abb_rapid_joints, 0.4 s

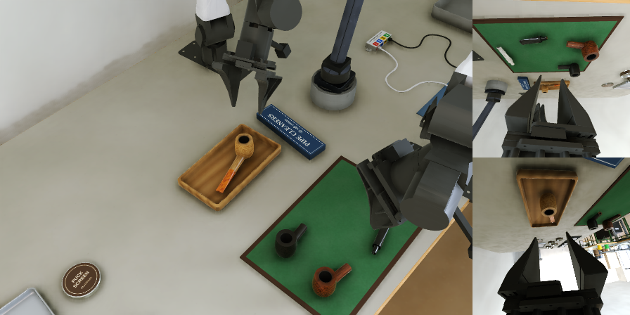R joints 65 -12 119 45 119 43, 239 -53 121, 61 16 -78, -25 97 0, 52. L joints -7 -3 107 81 60 -113, 320 278 126, -2 -51 -86, 96 -24 12, 35. Camera 782 394 772, -49 -44 -75, -63 78 -4
T_ROB_R: MoveAbsJ [64.7,-11.6,119.2,44.8,118.9,42.9], vmax, fine, tool0;
T_ROB_R: g_MoveTo 52.4;
T_ROB_L: MoveAbsJ [-6.5,-3.0,107.0,80.9,59.5,-113.5], vmax, fine, tool0;
T_ROB_L: g_MoveTo 35.3;

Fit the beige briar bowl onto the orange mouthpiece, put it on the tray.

Stop;
